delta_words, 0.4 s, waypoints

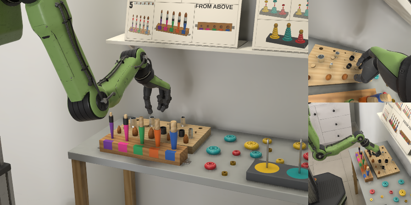R -13 567 1648, -5 100 5, 78 0 62, 29, tips 15 25 124, 24 69 125, 6 69 125, -10 40 66. Base. Camera 707, -1 31 95, 100 3 0

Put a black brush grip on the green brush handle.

R right 87 down 70 away 20 tipnear 3 cw 1 tipright 2 close 1t500500500i500500500m500500500r500500500 B500500500
